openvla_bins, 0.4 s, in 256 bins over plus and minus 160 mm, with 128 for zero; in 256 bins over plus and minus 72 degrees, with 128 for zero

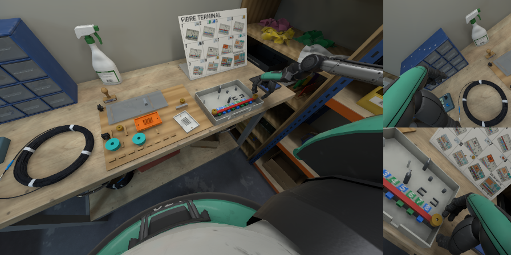R 331 -164 622, -2 57 82, -54 -70 47, 34, tips 16 24 124, 23 73 125, 6 73 125, -10 40 65, -21 39 59. L -463 -77 121, -1 57 82, 45 73 -50, 96, tips 15 12 123, 21 -106 124, 4 -106 125, -13 -107 122, -28 -104 102. Base. Head -18 52. Camera 1364, 2 -57 -82

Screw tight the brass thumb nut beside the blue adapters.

129 127 126 128 128 128 111 128 128 128 128 128 128 128 128 128 128 128 128 128 128 128 128 128 128 128 128 128 255 128 128 128 128 128 128 128 128 128 128 128 128 128 128 128 128 128 128 128 128
